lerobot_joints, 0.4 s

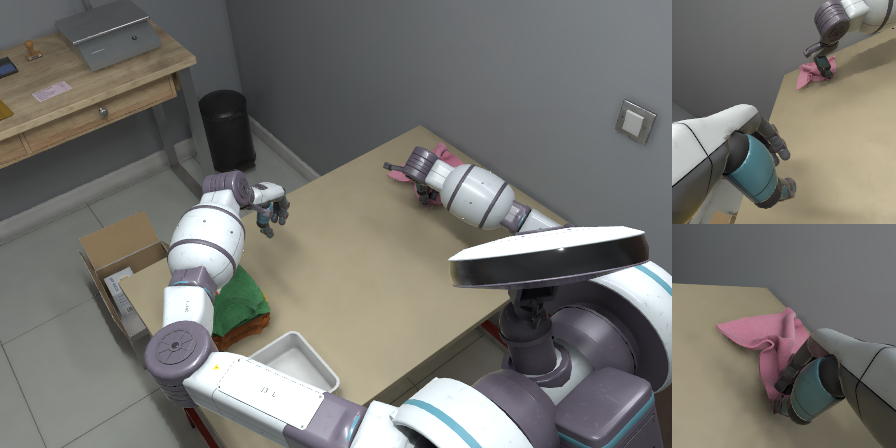R joints 65 42 -29 85 12 -97 79, 809 -518 23, 2 -3 -100, 37 -93 3, 7, tips 21 43 153, 30 69 155, 6 70 154. L joints 111 26 -84 73 99 -54 -23, 881 -22 182, 2 -4 -100, -43 90 -5, 29, tips 21 -34 153, 30 -83 154, 6 -83 154. Torso joints 438. Base. Camera -140 536 1307, 57 -42 -70, -63 -77 -5
{"right_j1.pos": 64.5, "right_j2.pos": 42.0, "right_j3.pos": -28.8, "right_j4.pos": 84.8, "right_j5.pos": 12.0, "right_j6.pos": -97.1, "right_j7.pos": 79.2, "right_grip.pos": 5, "right_thumb_x.pos": 21.4, "right_thumb_y.pos": 42.6, "right_thumb_z.pos": 153.1, "right_index_x.pos": 29.9, "right_index_y.pos": 69.0, "right_index_z.pos": 155.1, "right_middle_x.pos": 5.8, "right_middle_y.pos": 70.1, "right_middle_z.pos": 154.4, "left_j1.pos": 110.8, "left_j2.pos": 26.5, "left_j3.pos": -84.2, "left_j4.pos": 72.7, "left_j5.pos": 98.6, "left_j6.pos": -54.0, "left_j7.pos": -23.5, "left_grip.pos": 25, "left_thumb_x.pos": 21.1, "left_thumb_y.pos": -33.5, "left_thumb_z.pos": 152.8, "left_index_x.pos": 29.6, "left_index_y.pos": -83.0, "left_index_z.pos": 154.3, "left_middle_x.pos": 6.0, "left_middle_y.pos": -83.4, "left_middle_z.pos": 154.2, "t1.pos": 437.9, "forward.pos": 0.0, "left.pos": 0.0, "turn_left.pos": 0.0}

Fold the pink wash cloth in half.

{"right_j1.pos": 64.6, "right_j2.pos": 42.0, "right_j3.pos": -28.8, "right_j4.pos": 84.5, "right_j5.pos": 12.0, "right_j6.pos": -96.9, "right_j7.pos": 79.1, "right_grip.pos": 0, "right_thumb_x.pos": 21.3, "right_thumb_y.pos": 49.4, "right_thumb_z.pos": 153.5, "right_index_x.pos": 30.0, "right_index_y.pos": 60.4, "right_index_z.pos": 154.9, "right_middle_x.pos": 5.8, "right_middle_y.pos": 61.6, "right_middle_z.pos": 154.7, "left_j1.pos": 110.8, "left_j2.pos": 26.5, "left_j3.pos": -84.2, "left_j4.pos": 72.7, "left_j5.pos": 98.6, "left_j6.pos": -54.0, "left_j7.pos": -23.5, "left_grip.pos": 25, "left_thumb_x.pos": 20.9, "left_thumb_y.pos": -33.2, "left_thumb_z.pos": 152.9, "left_index_x.pos": 29.6, "left_index_y.pos": -83.1, "left_index_z.pos": 154.3, "left_middle_x.pos": 6.0, "left_middle_y.pos": -84.0, "left_middle_z.pos": 154.3, "t1.pos": 437.9, "forward.pos": 0.0, "left.pos": 0.1, "turn_left.pos": 0.0}
